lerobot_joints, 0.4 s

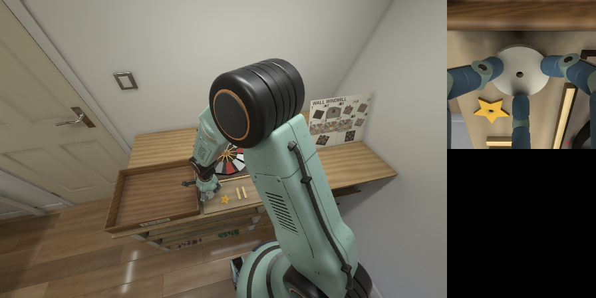R joints -29 32 121 -6 22 64, 355 201 882, -1 0 -100, 87 -50 0, 40, tips 0 -27 146, 25 14 146, -25 14 147. Torso joints 313. Base. Head -12 50. Camera 45 194 1561, 63 -13 -77, -21 -98 0
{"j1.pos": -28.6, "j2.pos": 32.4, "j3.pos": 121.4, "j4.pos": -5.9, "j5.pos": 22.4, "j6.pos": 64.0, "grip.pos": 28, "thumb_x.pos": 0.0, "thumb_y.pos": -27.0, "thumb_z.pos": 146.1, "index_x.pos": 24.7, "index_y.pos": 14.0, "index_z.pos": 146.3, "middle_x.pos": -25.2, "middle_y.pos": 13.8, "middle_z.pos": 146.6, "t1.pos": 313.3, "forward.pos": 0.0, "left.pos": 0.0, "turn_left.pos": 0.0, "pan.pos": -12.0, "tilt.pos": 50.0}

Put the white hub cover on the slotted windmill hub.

{"j1.pos": -23.9, "j2.pos": 26.1, "j3.pos": 116.4, "j4.pos": -3.4, "j5.pos": 33.3, "j6.pos": 53.7, "grip.pos": 18, "thumb_x.pos": 0.0, "thumb_y.pos": -18.1, "thumb_z.pos": 143.0, "index_x.pos": 11.7, "index_y.pos": 7.0, "index_z.pos": 140.3, "middle_x.pos": -11.2, "middle_y.pos": 6.8, "middle_z.pos": 140.6, "t1.pos": 313.3, "forward.pos": -0.1, "left.pos": -0.1, "turn_left.pos": 0.0, "pan.pos": -12.0, "tilt.pos": 50.0}
